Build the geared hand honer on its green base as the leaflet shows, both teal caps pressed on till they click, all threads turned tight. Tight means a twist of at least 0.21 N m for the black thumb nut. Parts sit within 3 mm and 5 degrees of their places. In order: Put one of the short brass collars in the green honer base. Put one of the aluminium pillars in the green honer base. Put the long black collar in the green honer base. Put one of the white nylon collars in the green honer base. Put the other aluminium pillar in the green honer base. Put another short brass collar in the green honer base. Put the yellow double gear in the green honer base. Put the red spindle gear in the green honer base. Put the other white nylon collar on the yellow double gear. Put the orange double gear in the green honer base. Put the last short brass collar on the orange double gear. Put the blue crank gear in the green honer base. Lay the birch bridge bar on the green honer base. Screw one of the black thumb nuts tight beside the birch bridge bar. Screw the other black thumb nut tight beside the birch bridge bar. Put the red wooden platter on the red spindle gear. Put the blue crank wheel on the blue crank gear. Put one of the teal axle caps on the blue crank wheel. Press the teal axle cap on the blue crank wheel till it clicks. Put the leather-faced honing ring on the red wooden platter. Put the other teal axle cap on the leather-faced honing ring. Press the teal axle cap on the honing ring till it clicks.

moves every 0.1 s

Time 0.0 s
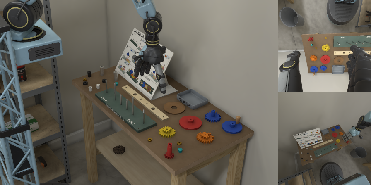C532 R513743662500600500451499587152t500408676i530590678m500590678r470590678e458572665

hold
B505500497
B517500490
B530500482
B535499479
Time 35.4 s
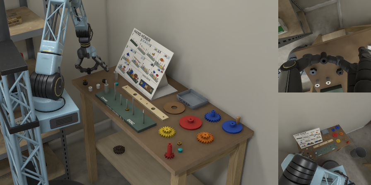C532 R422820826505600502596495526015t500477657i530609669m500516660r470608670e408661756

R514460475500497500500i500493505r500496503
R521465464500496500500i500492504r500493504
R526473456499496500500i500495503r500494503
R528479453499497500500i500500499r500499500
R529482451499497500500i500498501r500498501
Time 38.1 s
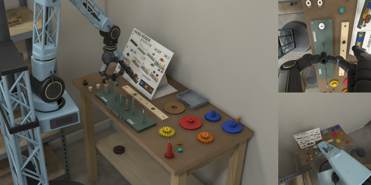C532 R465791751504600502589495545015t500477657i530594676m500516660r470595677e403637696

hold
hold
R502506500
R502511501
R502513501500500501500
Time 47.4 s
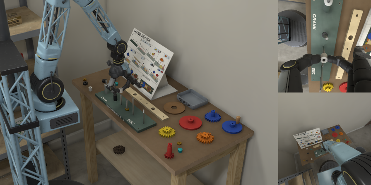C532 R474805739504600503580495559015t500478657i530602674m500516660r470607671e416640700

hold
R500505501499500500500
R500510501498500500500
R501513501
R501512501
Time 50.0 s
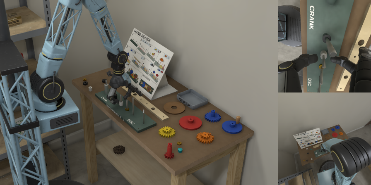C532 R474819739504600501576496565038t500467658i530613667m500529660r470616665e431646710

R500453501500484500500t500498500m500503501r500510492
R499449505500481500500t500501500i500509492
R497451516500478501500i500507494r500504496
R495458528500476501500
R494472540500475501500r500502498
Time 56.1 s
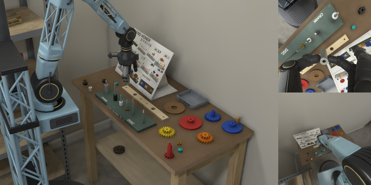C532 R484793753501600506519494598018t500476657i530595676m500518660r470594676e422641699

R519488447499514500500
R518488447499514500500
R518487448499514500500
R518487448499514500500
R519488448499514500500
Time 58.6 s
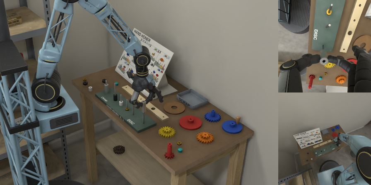C532 R504800696503600503575496566018t500476657i530595676m500518660r470594676e427641686

R500524500
R500529500
R500530500
R500529500
R500527500
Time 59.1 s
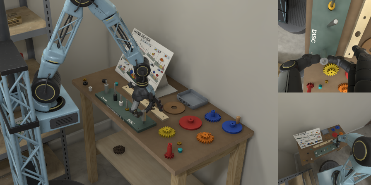C532 R504814696503600503575496566018t500476657i530595676m500517660r470594676e439646687

R500520500
R500512500
R500505500
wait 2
Rt500503499m500494498
R500500500t500500501m500499500
Rt500499500m500501500
R500499500
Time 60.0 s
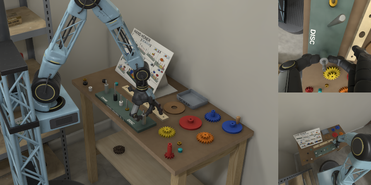C532 R504818696504600503575496566021t500475657i530595676m500519660r470594676e444649687

Rt500499500m500501500
R500498500t500499500
R500495500t500495500i500502499m500505500r500502499
R501489500t500490501i500515492m500511500r500515492
R502477499500501500500t500490501i500517491m500511500r500517491
R504467496500503500500t500495500i500516490r500517490
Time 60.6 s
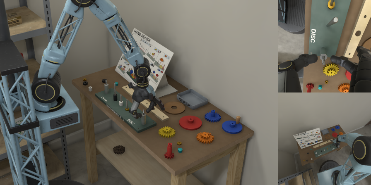C532 R505812695504600503576495565039t500466658i530609669m500529660r470608669e440647687

R511466490500509500500t500499500i500516489m500503500r500515489
R519475484500515500500t500502500i500513490r500513490
R528492477500521500500i500510492r500510492
R534506471500526500500t500501500i500504496
R537517468500529500500i500504496r500503498
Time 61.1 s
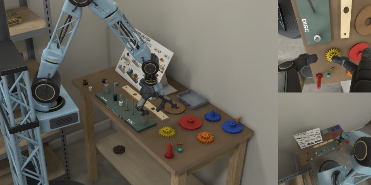C532 R517806684504600501593495536040t500467658i530620661m500530660r470623658e438646686

R538523468500529500500
R537525468500528500500i500503497
R537526468500528499500i500503497
R538526468500529499500
R537525469500528499500i500503497
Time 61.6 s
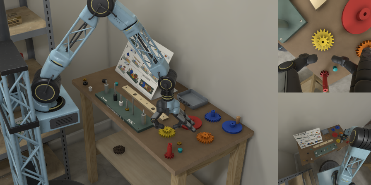C532 R536819668504600500599496485040t500467658i530619662m500530660r470624657e460658685

R534523472500526499500
R529520475499522498500i500503497
R521514482499516498500i500503497
R513509490500510499500i500503497
R505504495i500503497
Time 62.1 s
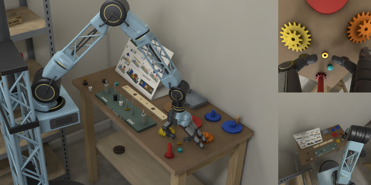C532 R547827658504600498590496456040t500467658i530616664m500530660r470624657e473669685

Ri500504496
R500500501499500499500
Ri500506495
hold
Rt500502500i500509492m500498500
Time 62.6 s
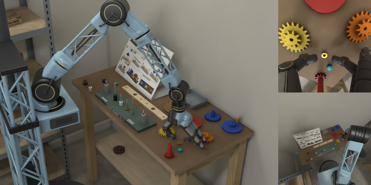C532 R548827658505600497590495456040t500467658i530618663m500530660r470624657e473669686

R500504499t500505500m500495500
R500508498t500502500i500506495m500497499
R500511498i500505495m500499500
R500510499m500499500
R500506500t500502499i500502498m500495499r500499501
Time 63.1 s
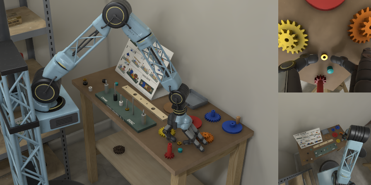C532 R548831657505600498590495456034t500470658i530620661m500527660r470624657e475671685

Rt500501500i500504496m500499500r500500499
Ri500505496m500499500
Rt500504499i500503497m500496498r500499501
Rt500501501i500504496m500499501r500503497
Rt500504500m500496501
Rt500504501m500497502
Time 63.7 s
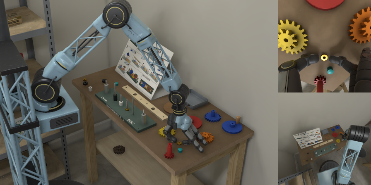C532 R548831657505600497590495456027t500472658i530620661m500523660r470621660e476671685

Rt500505500m500495500
Rt500504500i500505495m500495500
Rt500504500m500495500
Rt500504500m500495500
Rt500504500m500495500
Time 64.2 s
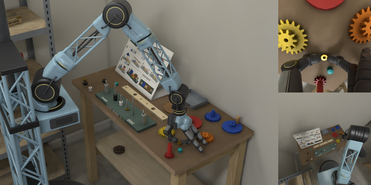C532 R548831657505600497590495456015t500478658i530619662m500516660r470620661e476671685

Rt500504500m500495500
Rt500500499m500498499
Rt500502498i500503497m500495497r500502498
Rt500503497i500498501m500493495r500497502
R500499500i500495504m500494496r500494505
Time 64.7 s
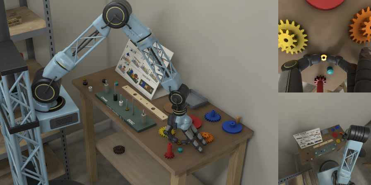C532 R548831657505600497590495456012t500479658i530616665m500514660r470616664e476671685

R500494500500499500500t500505498i500494504m500493497r500493505
R499488501500498500500i500496503r500495503
R494478505500494500500i500498502r500496503
R488471511500489500500r500493504
R478470521500486500500m500493496r500493504
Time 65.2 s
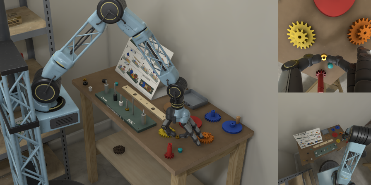C532 R545821660505600498594494466012t500479658i530608670m500515661r470607671e470666685

R470474530500485501500i500498501r500496502
R465477535500485501500i500496502r500495502
R464478536500484501500r500495503
R463478536500484501500i500496502r500494503
R463478536500484501500i500495503r500494503
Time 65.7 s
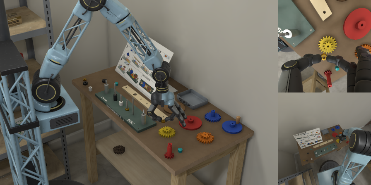C532 R527809678506600499600494494012t500479658i530604672m500515661r470599675e451652689

R463478536501484501500i500495503r500497501
R463478536501484501500r500497501
R464478536500485501500
R464478537500485501500
R464478536500484501500
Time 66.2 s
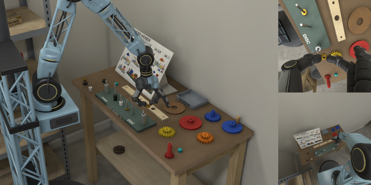C532 R508798697505600501598495522012t500479658i530599675m500515661r470595676e429643691

R464479535501484501500
R465480534501485501500
R467482532500486501500
R474490526500487500500
R481500519500489501500
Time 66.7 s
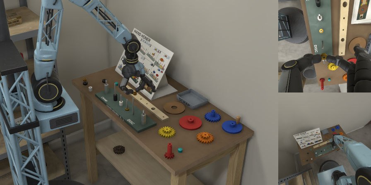C532 R492790713506600502589494546012t500479658i530599675m500515661r470595676e411638690

R491509510501492501500
R496512505501494501500
R499509501
R500503500500499500500
hold
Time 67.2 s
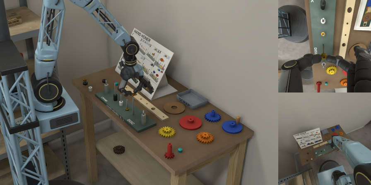C532 R490794715504600503585495552012t500479658i530599675m500515661r470595676e413638691

hold
R501504501499500501500
R501508501497500503500
R501510501
R500510501498500501500
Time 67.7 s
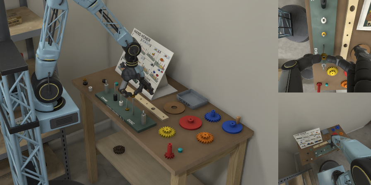C532 R491797715502600500585499552012t500479658i530599675m500515661r470595676e417639693

R500510500
R500512500
R500518500
R500523500
R500528500
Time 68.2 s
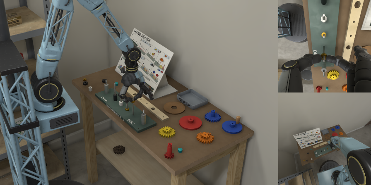C532 R491806715502600499585499552012t500479659i530599675m500515661r470595676e424641696

R500529500
R500529500
R500529500
R500528500
R500525500
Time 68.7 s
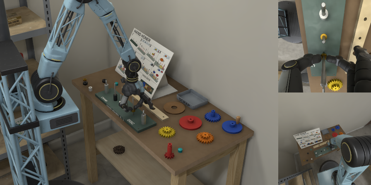C532 R491821715501600499585499552012t500479659i530599675m500515661r470595676e438647700

R500518500
R500512500
R500505500500500500500
hold
hold
hold
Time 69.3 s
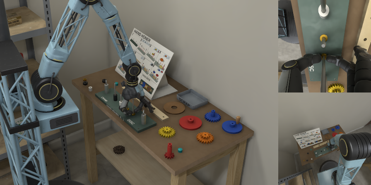C532 R491825715501600499585499552012t500479659i530599675m500515661r470595676e443650702

Rt500502499m500496498
R500499500t500500499m500499500
R500498500t500499500m500501500
hold
R500498500t500498500m500502500
R500498500t500496500i500512492m500506500r500514492
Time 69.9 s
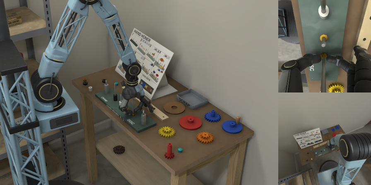C532 R491824715502600499585499552014t500478658i530599675m500515661r470595676e443650702

R500496500t500493500i500518488m500509500r500520489
R500494500i500519487m500509499r500522486
R500490500t500496499i500515489r500517488
R500489500i500509493r500511491
R500492500i500506495m500501500
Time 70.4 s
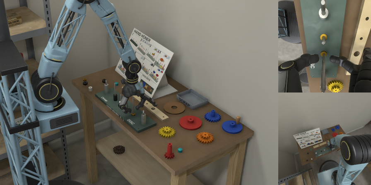C532 R491820715502600499585499552030t500472658i530621660m500525660r470621660e439648701

Rt500500501
hold
Rt500501500r500501499
Rt500501500
Rt500493507m500508507
Rt500475518m500528518
